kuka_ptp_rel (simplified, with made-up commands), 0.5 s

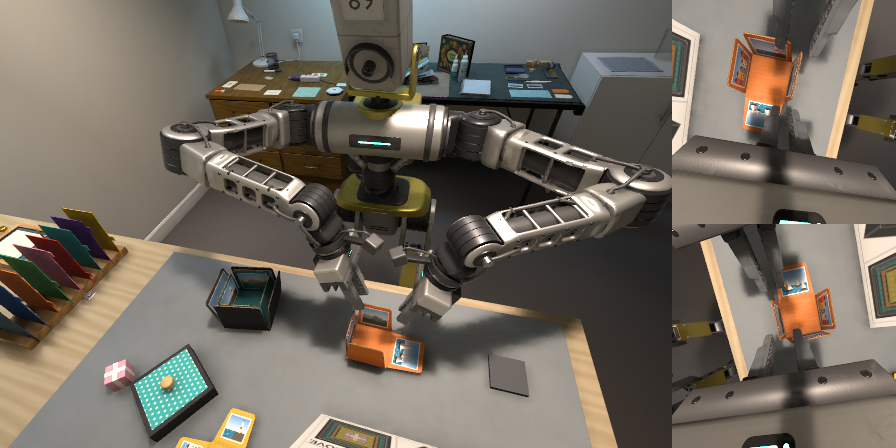R joints 106 24 -101 104 102 -59 -11, 422 29 111, 10 37 -92, 99 -3 10, 26. L joints 95 52 -93 114 99 -66 -33, 423 117 88, 10 -39 -91, -99 3 -12, 14. Torso joints 370. Base. Camera 771 114 634, -70 -24 -68, -26 96 -7

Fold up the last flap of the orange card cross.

R: PTP_REL {A1 -3.68, A2 2.86, A3 -2.22, A4 5.29, A5 -9.52, A6 8.80, A7 4.39}
R: GRIP(8.0)
L: PTP_REL {A1 -2.19, A2 -1.52, A3 -3.06, A4 -12.32, A5 -0.48, A6 -5.42, A7 -10.03}
L: GRIP(0.0)
